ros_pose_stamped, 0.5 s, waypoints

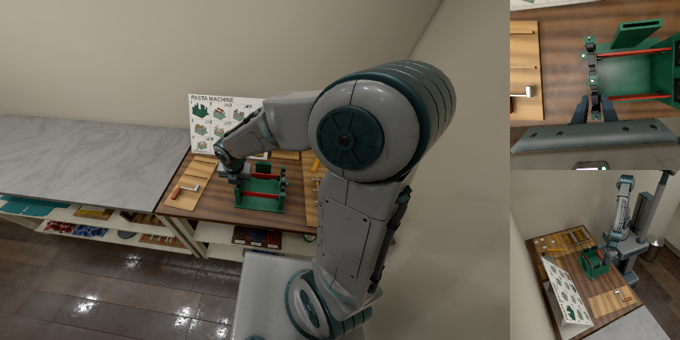R 388 283 126, 21 1 -98, 1 -100 -1, 24. Base. Camera 2 162 656, 65 9 -75, 14 -99 0
pose: {position: {x: 0.3877, y: 0.2832, z: 0.1258}, orientation: {x: -0.995, y: -0.005, z: -0.104, w: 0.006}}
gripper: {position: 0.0237}
base: {forward: 0.0000, left: 0.0000, turn_left: 0.000}

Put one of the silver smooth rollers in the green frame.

pose: {position: {x: 0.3952, y: 0.2211, z: 0.1826}, orientation: {x: -0.987, y: -0.134, z: -0.090, w: 0.007}}
gripper: {position: 0.0437}
